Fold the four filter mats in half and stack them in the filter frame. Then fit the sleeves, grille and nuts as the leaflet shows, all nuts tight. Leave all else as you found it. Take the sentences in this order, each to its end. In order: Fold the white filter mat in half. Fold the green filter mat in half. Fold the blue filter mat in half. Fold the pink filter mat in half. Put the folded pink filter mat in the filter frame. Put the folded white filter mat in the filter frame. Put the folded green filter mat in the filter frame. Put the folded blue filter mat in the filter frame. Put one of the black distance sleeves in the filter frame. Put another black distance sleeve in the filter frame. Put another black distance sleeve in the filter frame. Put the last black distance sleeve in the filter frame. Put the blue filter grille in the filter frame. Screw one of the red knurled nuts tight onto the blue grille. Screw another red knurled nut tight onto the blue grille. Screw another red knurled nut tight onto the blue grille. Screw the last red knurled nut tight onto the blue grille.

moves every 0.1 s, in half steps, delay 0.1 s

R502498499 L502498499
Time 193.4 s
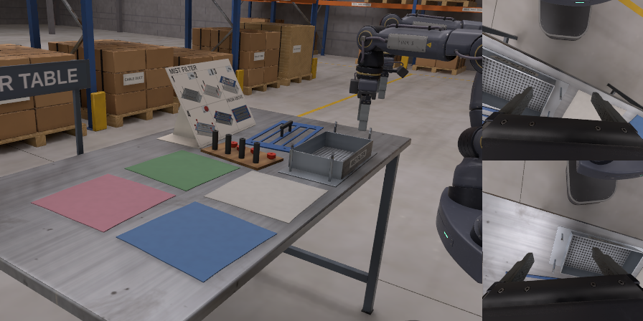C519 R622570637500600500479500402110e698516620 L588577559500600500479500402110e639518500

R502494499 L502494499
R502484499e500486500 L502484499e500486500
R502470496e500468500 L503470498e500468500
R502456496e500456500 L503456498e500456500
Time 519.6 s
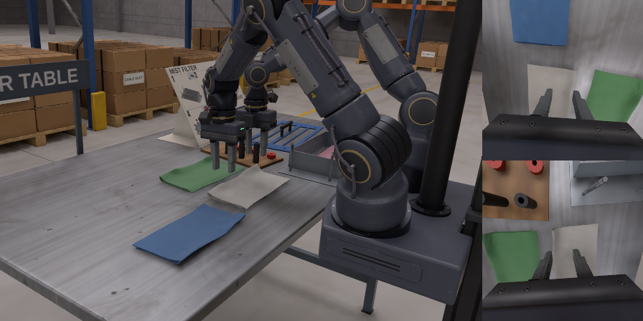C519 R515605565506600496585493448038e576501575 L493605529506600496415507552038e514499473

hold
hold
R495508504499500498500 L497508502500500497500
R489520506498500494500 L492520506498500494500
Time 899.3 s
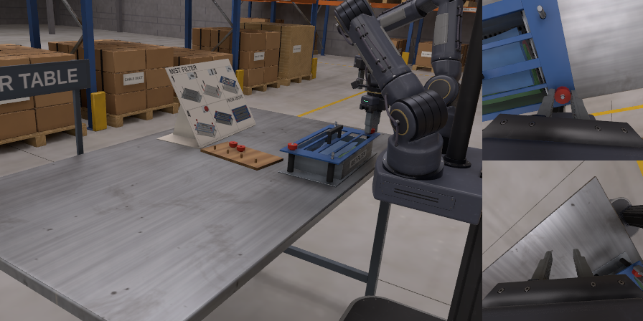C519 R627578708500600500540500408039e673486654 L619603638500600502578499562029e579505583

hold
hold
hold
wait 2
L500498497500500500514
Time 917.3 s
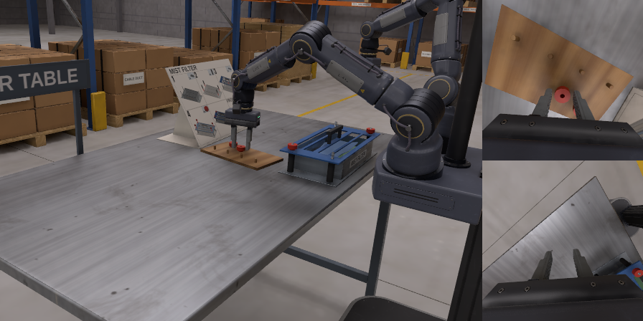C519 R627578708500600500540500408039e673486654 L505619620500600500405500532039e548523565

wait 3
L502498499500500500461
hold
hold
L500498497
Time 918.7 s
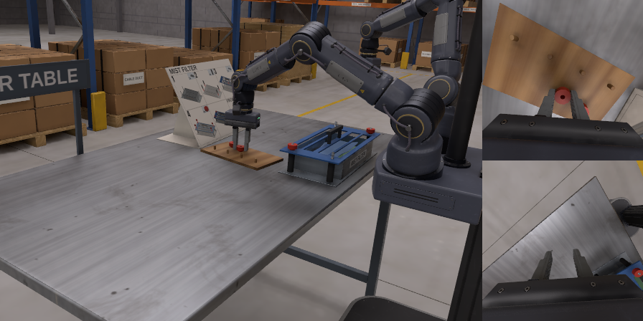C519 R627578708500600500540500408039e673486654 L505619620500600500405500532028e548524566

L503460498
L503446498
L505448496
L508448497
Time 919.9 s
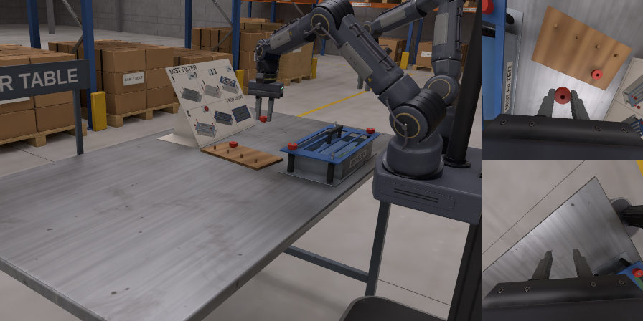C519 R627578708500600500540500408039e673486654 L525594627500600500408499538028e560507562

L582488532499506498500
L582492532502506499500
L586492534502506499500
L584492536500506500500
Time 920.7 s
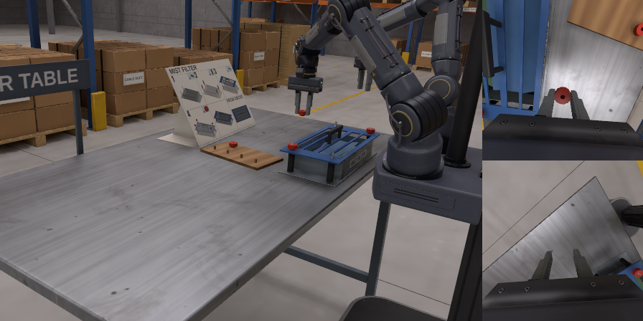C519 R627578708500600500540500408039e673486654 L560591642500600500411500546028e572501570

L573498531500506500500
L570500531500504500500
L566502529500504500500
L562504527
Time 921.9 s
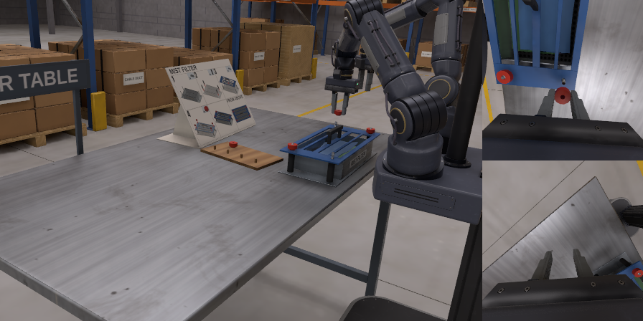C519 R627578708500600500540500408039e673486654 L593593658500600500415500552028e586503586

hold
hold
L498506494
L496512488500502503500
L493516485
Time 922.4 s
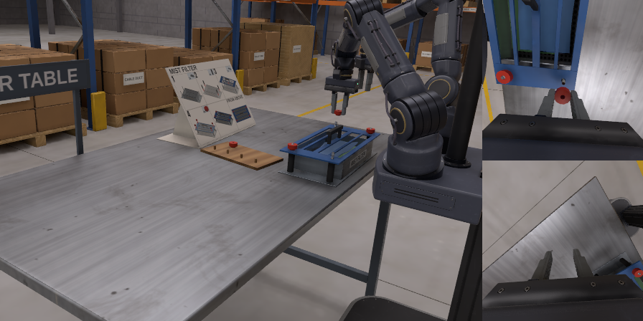C519 R627578708500600500540500408039e673486654 L593593658501600500415500552028e586503586

L494514487
L494508489
L498502494
hold
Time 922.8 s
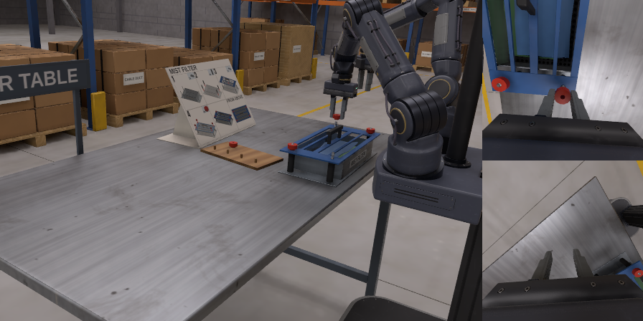C519 R627578708500600500540500408039e673486654 L592596656500600500415500553028e585503585

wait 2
L502502499
L500504500
L500504500
L500504497
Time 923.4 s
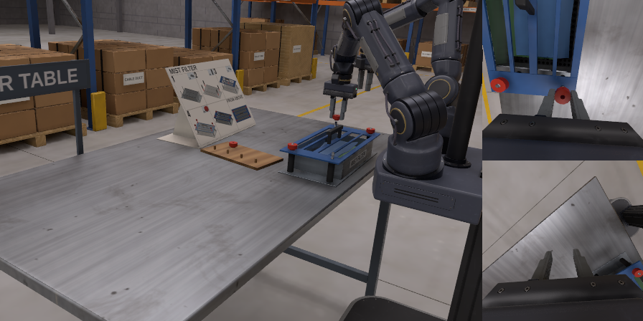C519 R627578708500600500540500408039e673486654 L592597656499600500415500553028e585503586

L502504496
L500504497
L500504497
L500504497
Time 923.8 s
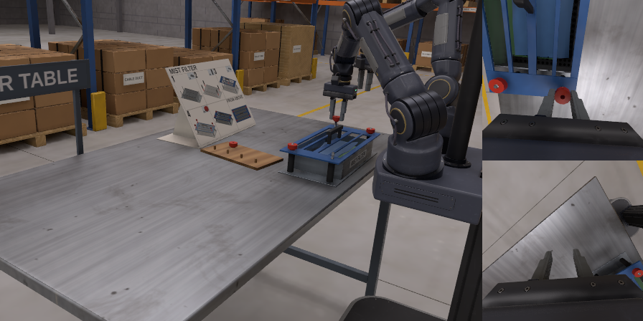C519 R627578708500600500540500408039e673486654 L592598656499600500415499553028e585504586

L500504497
L500504497
L500504497
L500504497
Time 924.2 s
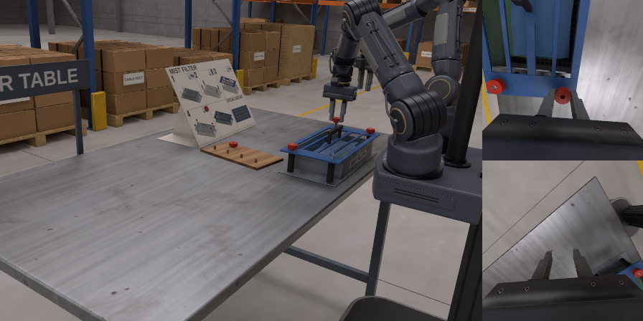C519 R627578708500600500540500408039e673486654 L591599656499600500415500553028e585504587

L500504497
L500504497
L500502497
L500504497
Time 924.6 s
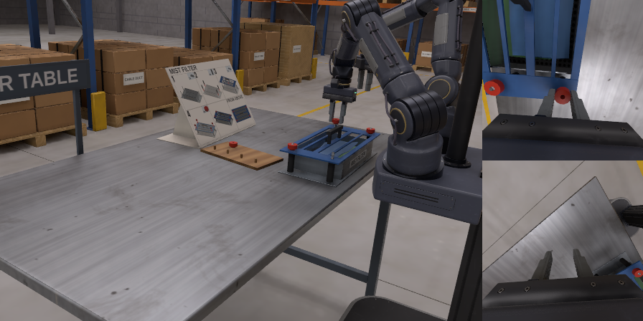C519 R627578708500600500540500408039e673486654 L591600656499600500415500553028e585505587

L500504497
L500504497
L502504496
hold
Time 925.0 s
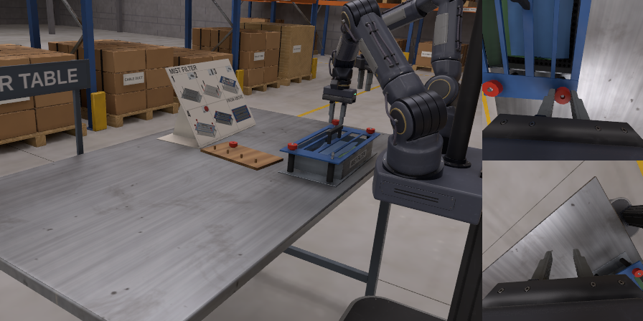C519 R627578708500600500540500408039e673486654 L591601656499600500415499553028e585505587

hold
L500498497
hold
hold
hold
hold
hold
L500498497500500500504
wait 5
L500498497500504500500
L500498497500516500500
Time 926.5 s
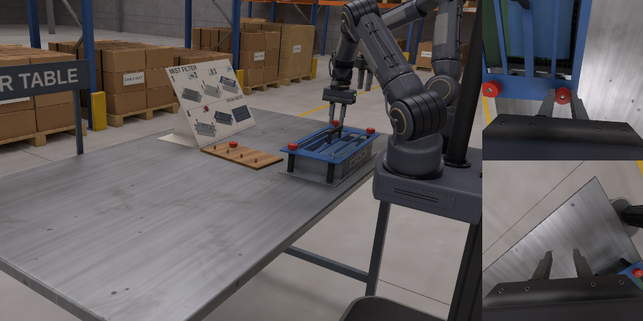C519 R627578708500600500540500408039e673486654 L591602656500600500415500553027e585505587

L500498497500526500500
L500498497500530500500
L500498497500532500500
L500498497500534500500
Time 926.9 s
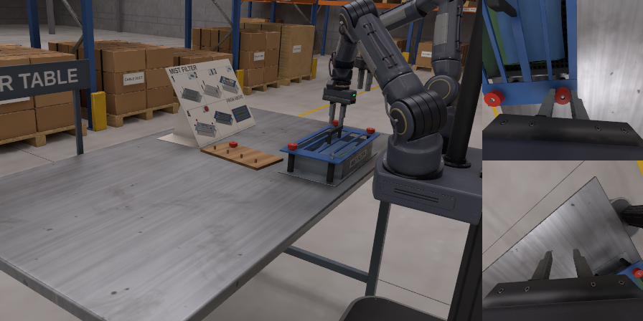C519 R627578708500600500540500408039e673486654 L591602656500600500426500568027e583506587

L500498497500532500500
L500498497500532500500
L500498497500532500500
L500498497500532500500
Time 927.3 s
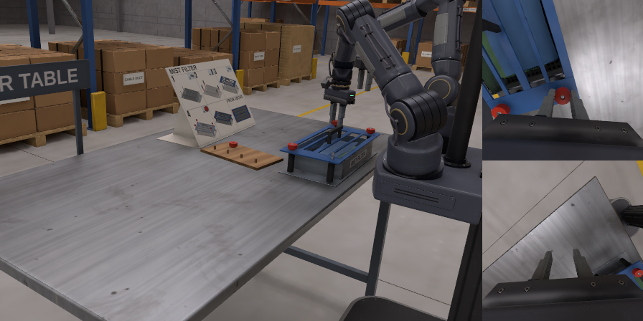C519 R627578708500600500540500408039e673486654 L591602656500600500444500583027e581507587

L500498497500532500500
L500498497500532500500
L500498497500532500500
L500498497498532501500
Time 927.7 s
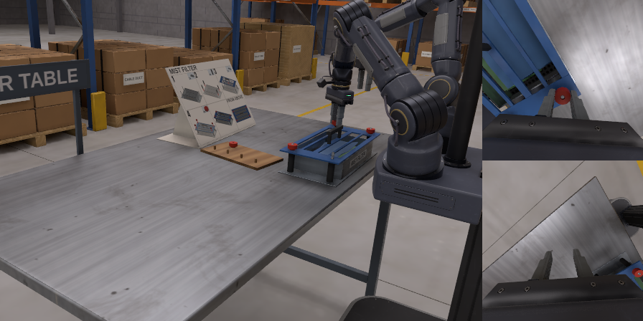C519 R627578708500600500540500408039e673486654 L591602656500600500465500594027e579508587

L500498497498532501500
L500498497500532500500
L502498499500532500500
L502498499500532500500
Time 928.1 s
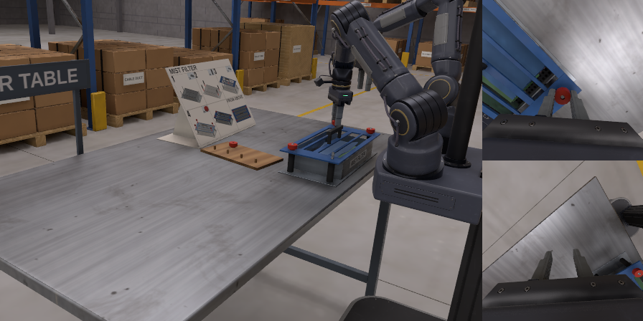C519 R627578708500600500540500408039e673486654 L591602656499600500487500599027e578509587

L502498499500528500500
L500498497500516500500
hold
hold
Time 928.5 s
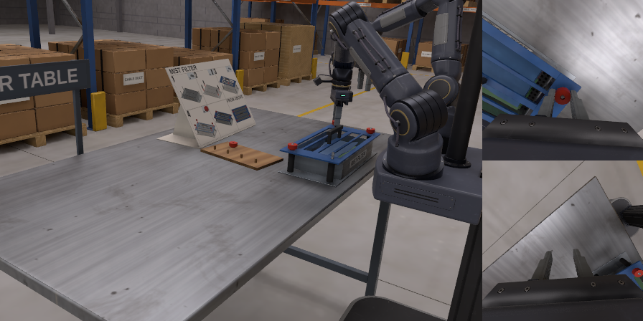C519 R627578708500600500540500408039e673486654 L591602656499600500503500600027e576510587

L500498497500508500500
L502498499500536500500
L502498499500560500500
L502498499500572500500
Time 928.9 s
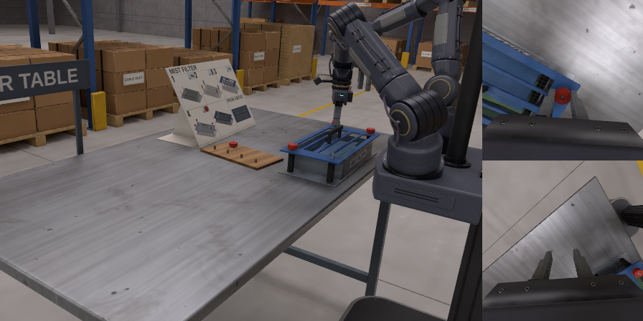C519 R627578708500600500540500408039e673486654 L591602656499600500520500598027e576510587

L500498497500574500500
L500498497499574498500
L500498497499572498500
L500498497500572500500
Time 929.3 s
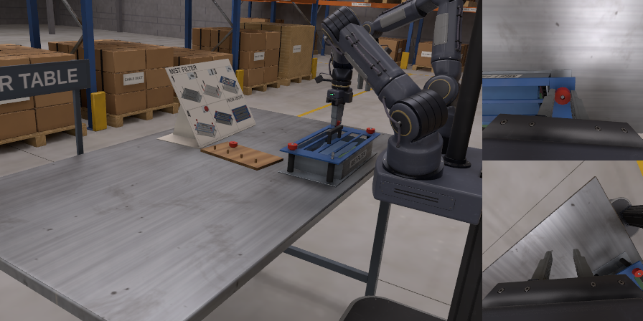C519 R627578708500600500540500408039e673486654 L591602656500600500567500575027e572513586

L500498497500574500500
L500498497500576500500
L500498497500572500500
L500498497500552500500
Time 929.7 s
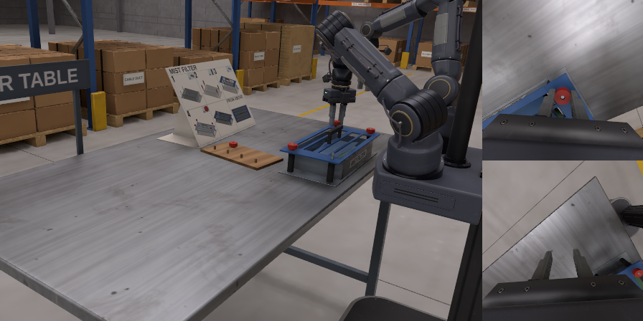C519 R627578708500600500540500408039e673486654 L591602656500600500595500530027e568516586

hold
hold
L500498497500500500515
hold
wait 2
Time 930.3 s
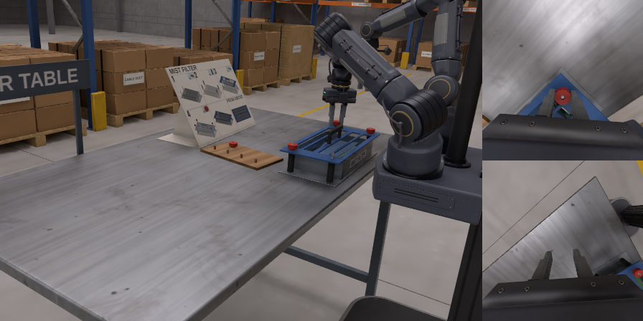C519 R627578708500600500540500408039e673486654 L591602656500600500599500514027e567518586

hold
hold
hold
hold
L500500497500486500500
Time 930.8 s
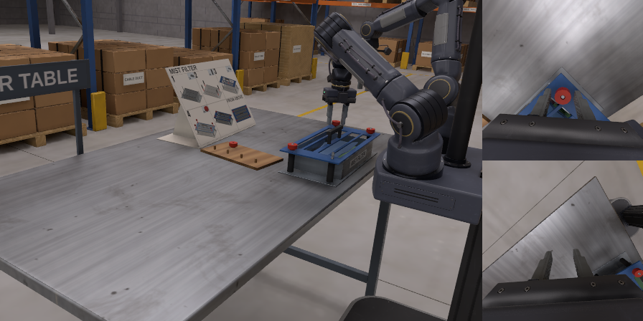C519 R627578708500600500540500408039e673486654 L591602656500600500599500514042e567518586

L500500497500440500500
L502498499501398502500
L503496498501380502500
L503498498503374500500
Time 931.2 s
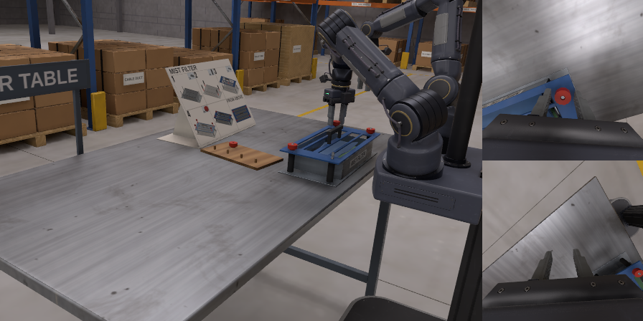C519 R627578708500600500540500408039e673486654 L591602656499600500580501559042e569515586

L499498496502374499500
L499498496500376500500
L499498498500376500500
L502498499500376500500
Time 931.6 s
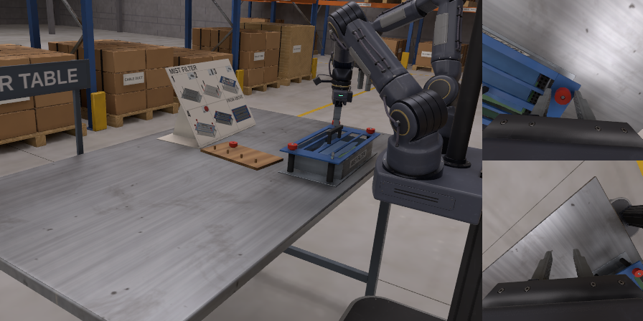C519 R627578708500600500540500408039e673486654 L591602656499600500503500600042e576510586

L500498497501376502500
L500498497501376502500
L502498496500376500500
L500498497500376500500
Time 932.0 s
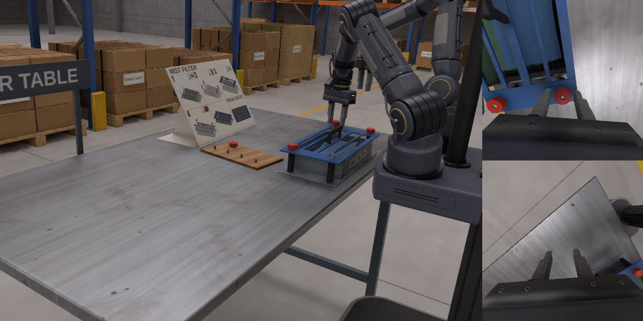C519 R627578708500600500540500408039e673486654 L591602656499600500423499564042e584506587

L500498497500378500500
L500498497501392502500
L500498497501436502500
L500500497500478500500
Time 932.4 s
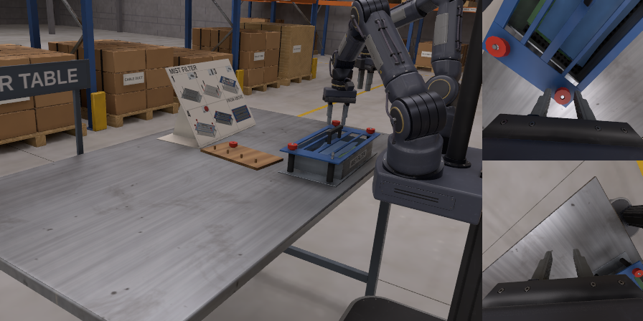C519 R627578708500600500540500408039e673486654 L591602656499600499401499490042e592503589

hold
hold
L502498499
hold
hold
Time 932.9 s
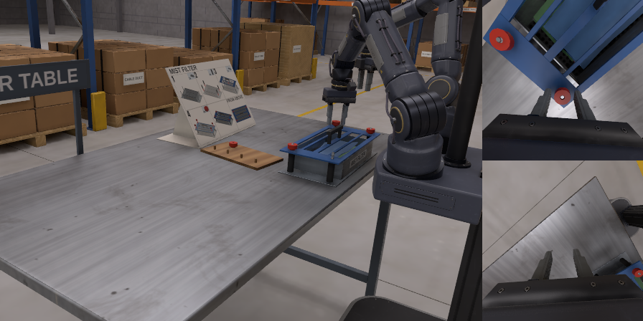C519 R627578708500600500540500408039e673486654 L591602656499600499401499486042e592503589

hold
L500498497500500500495
hold
L500498497502500499495
L500500497503500500495
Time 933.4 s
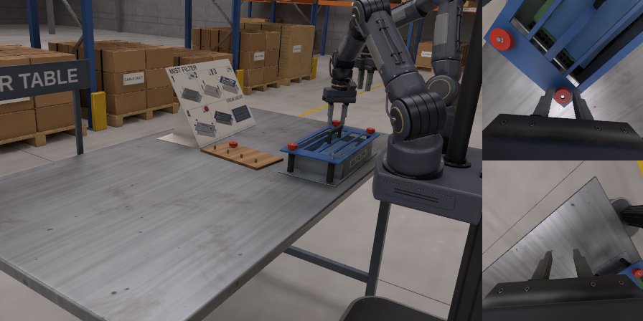C519 R627578708500600500540500408039e673486654 L591602656499600499401499486037e592503589

hold
L502498496500500500495
hold
L500498497500500500495
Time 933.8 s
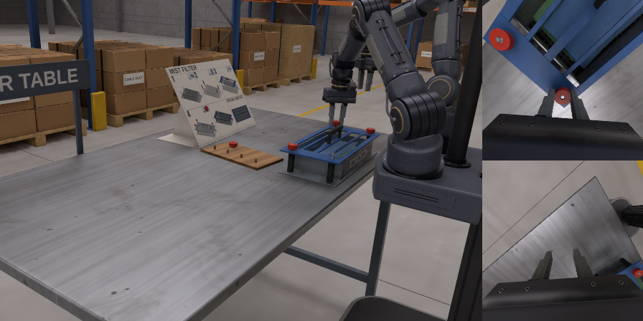C519 R627578708500600500540500408039e673486654 L591602656500600500401500486028e592503589

hold
L500498497500500500495
L500498497500500500504
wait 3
L500498497500510500500
L500498497500540500500
L500498497500568500500
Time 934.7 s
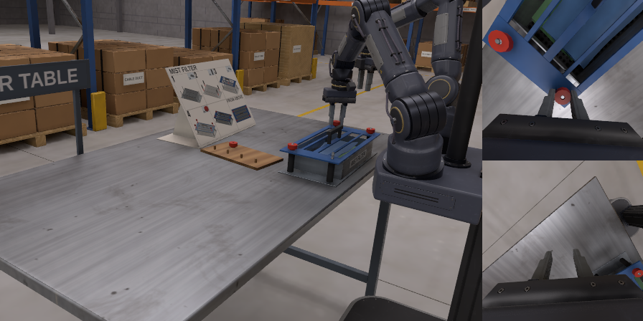C519 R627578708500600500540500408039e673486654 L591602656500600500400500491027e592503589

L500498497500580500500
L500498497500582500500
L500498497500582500500
L500498497500582500500
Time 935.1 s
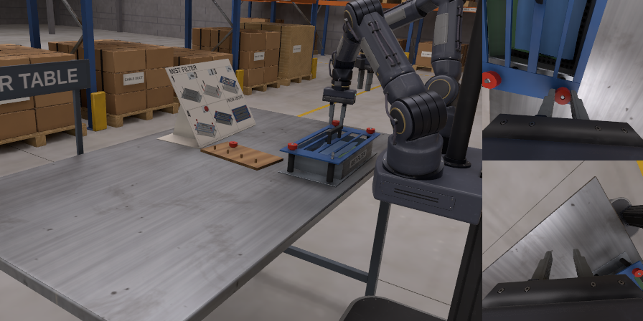C519 R627578708500600500540500408039e673486654 L591602656499600500412500547027e587505588

L500498497500582500500
L500498497500584500500
L500498497500582500500
L500498497500582500500
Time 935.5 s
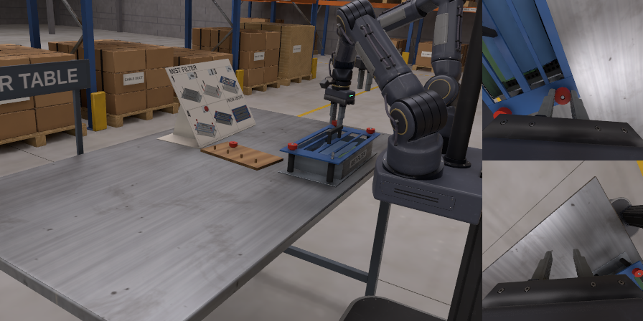C519 R627578708500600500540500408039e673486654 L591602656500600500453500588027e581507587

L500498497500584500500
L500498497500582500500
L500498497500582500500
L500498497500582500500
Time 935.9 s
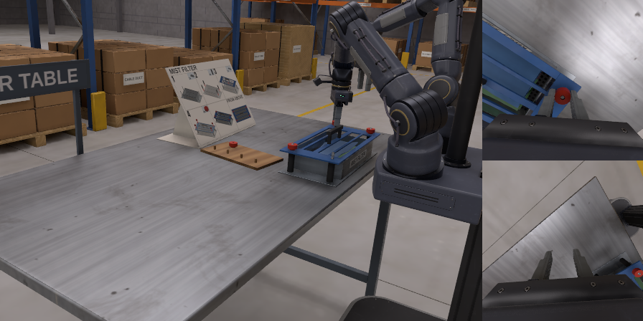C519 R627578708500600500540500408039e673486654 L591602656499600500511500599027e577510587

L500498497500584500500
L500498497500584500500
L500498497500584500500
L500498497500582500500
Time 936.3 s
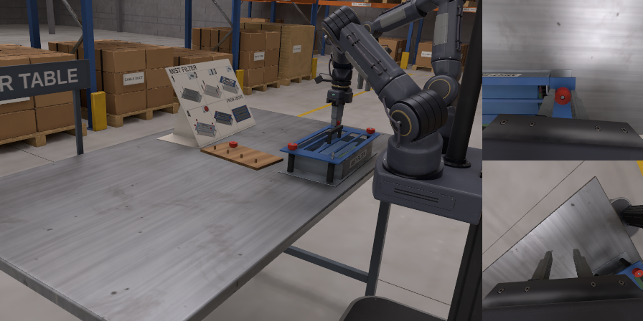C519 R627578708500600500540500408039e673486654 L591602656500600500566500575027e572513586

L500498497500580500500
L500498497500582500500
L500498497500574500500
L500498497500544500500
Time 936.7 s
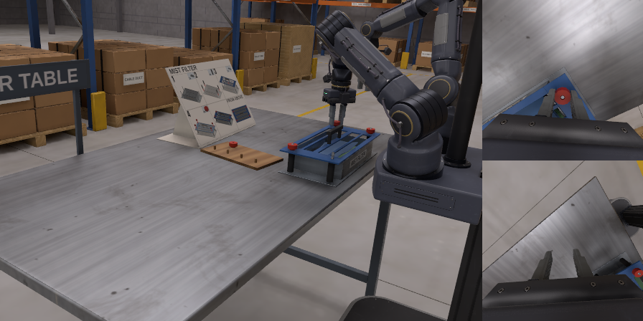C519 R627578708500600500540500408039e673486654 L591602656500600500596500527027e568516586

hold
hold
L500498497500500500515
hold
hold
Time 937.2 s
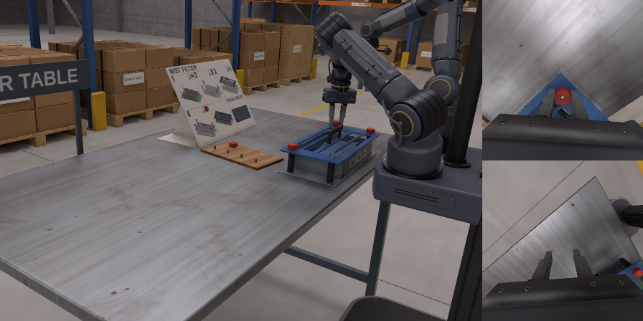C519 R627578708500600500540500408039e673486654 L591602656500600500599500514027e567518586

hold
hold
hold
L500500497500486500500
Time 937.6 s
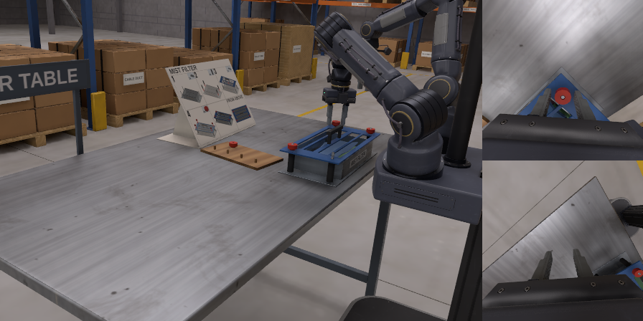C519 R627578708500600500540500408039e673486654 L591602656500600500599500514042e567517586

L502500499500440500500
L502498499501398502500
L502498496501380502500
L500498497503376500500
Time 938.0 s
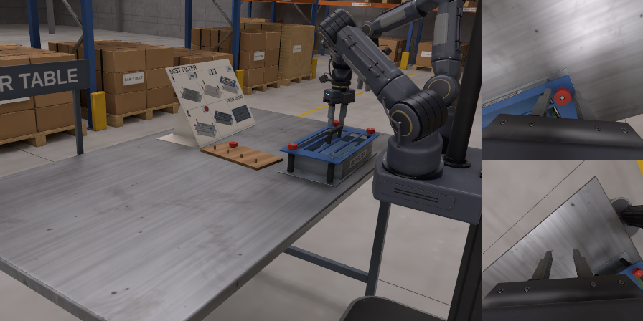C519 R627578708500600500540500408039e673486654 L592602656499600500581500559042e570515586

L500498497502374499500
L500498497500378500500
L500498497500374500500
L500498497501374502500
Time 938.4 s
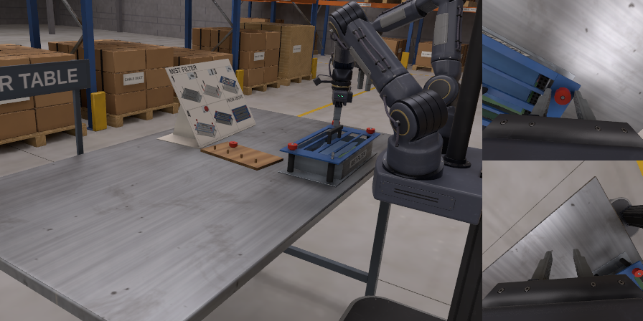C519 R627578708500600500540500408039e673486654 L591602656499600500504500600042e576510586

L500498497501374502500
L500498497500374500500
L500498497502376499500
L500498497500376500500
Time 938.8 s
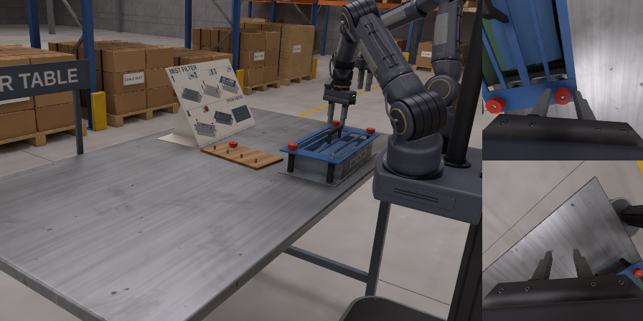C519 R627578708500600500540500408039e673486654 L591602656499600500423499564042e584506588

L502498496500378500500
L500498497501390502500
L500498497501436502500
hold
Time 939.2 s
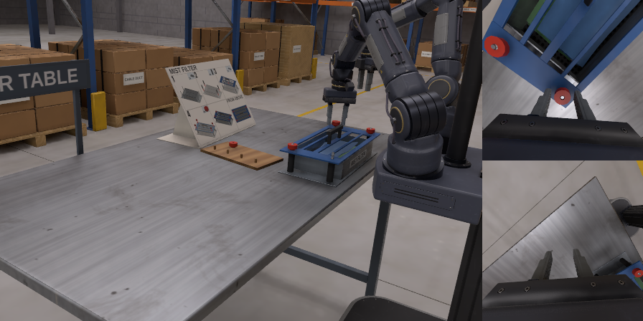C519 R627578708500600500540500408039e673486654 L591602656498600499401498489042e592503589

hold
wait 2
L500498497500500500495
hold
L500500497500500500495
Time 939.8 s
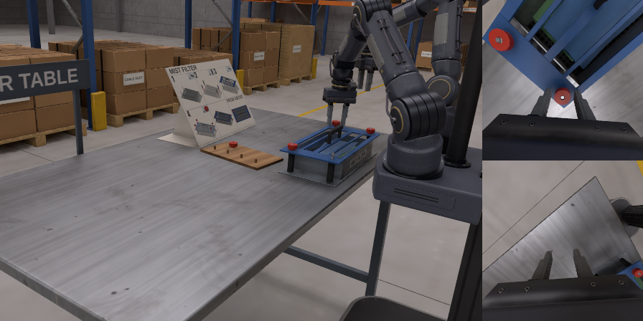C519 R627578708500600500540500408039e673486654 L591602656499600499401499485042e593503589

hold
L502498499500500500495
hold
L500498497500500500495
